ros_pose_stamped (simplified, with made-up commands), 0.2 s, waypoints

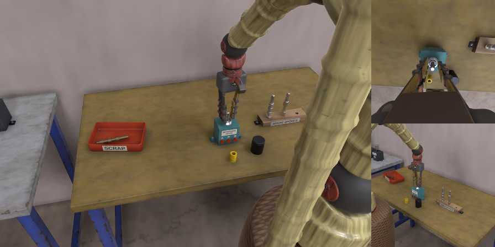R 548 5 941, -1 0 -100, 1 -100 0, 26. Camera -191 394 1610, 72 -22 -65, -30 -95 -2
pose: {position: {x: 0.5479, y: 0.0054, z: 0.9412}, orientation: {x: -1.000, y: -0.005, z: 0.005, w: 0.000}}
gripper: {position: 0.0261}

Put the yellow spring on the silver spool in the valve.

pose: {position: {x: 0.5481, y: 0.0058, z: 0.9466}, orientation: {x: -1.000, y: 0.001, z: 0.004, w: 0.005}}
